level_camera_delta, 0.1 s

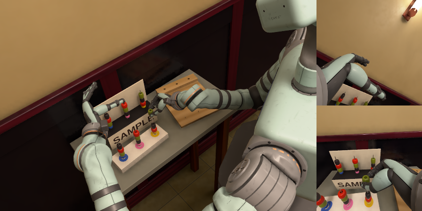R -120 800 730, -70 68 -20, -27 0 96, 7, tips 13 25 104, 13 51 105, 5 38 53. L -211 560 594, 54 4 84, 82 19 -54, 81, tips 13 10 103, 18 -89 104, 3 -89 105. Camera 962, -9 72 69, 99 12 0

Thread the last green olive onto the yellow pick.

R500503501500500500493t501515495i502486495m500499501 L500500500500500500500
